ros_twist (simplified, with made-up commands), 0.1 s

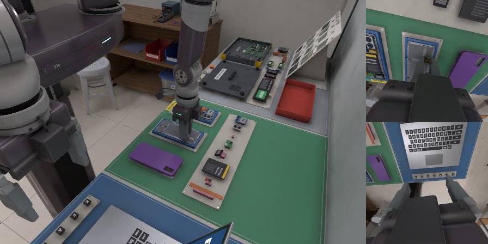R 299 -286 1066, 0 0 -100, 0 -100 0, 94. L 358 132 844, 0 0 -100, -10 -99 0, 17. Base. Camera 550 -417 1362, -27 73 -63, 93 37 2

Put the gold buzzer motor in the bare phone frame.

right_twist: {linear: {x: 0.004, y: 0.000, z: -0.001}, angular: {x: 0.00, y: 0.00, z: 0.00}}
right_gripper: {position: 0.094}
left_twist: {linear: {x: -0.002, y: 0.004, z: -0.001}, angular: {x: 0.00, y: 0.00, z: 0.00}}
left_gripper: {position: 0.014}
cmd_vel: {linear: {x: 0.000, y: 0.000}, angular: {z: 0.00}}
